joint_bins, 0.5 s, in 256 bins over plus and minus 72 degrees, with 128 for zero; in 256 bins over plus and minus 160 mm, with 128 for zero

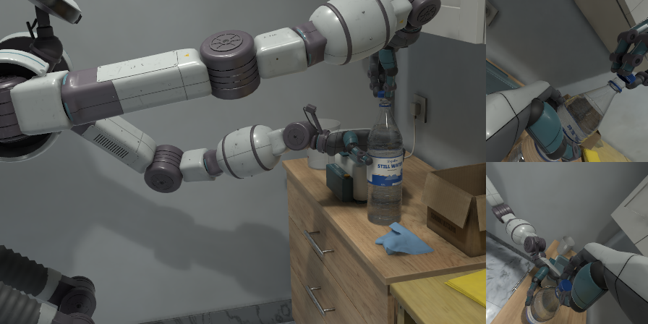R joints 131 13 -69 23 109 -96 -74, 977 -141 349, 0 1 -100, 2 100 1, 22, tips 21 36 153, 34 79 155, 9 78 154. L joints 78 8 -33 78 42 -30 70, 976 -138 177, 24 -95 -21, -97 -24 -1, 80, tips 22 -7 153, 30 -108 155, 6 -108 155. Torso joints 297. Camera 332 -1609 699, 17 93 -31, 98 -20 -6

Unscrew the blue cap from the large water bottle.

124 147 130 163 133 128 137 16 128 130 127 128 128 128 128 127 127 128 128 128 128 128 128 128 195 128 135 128 128 122 128 128 122 128 129
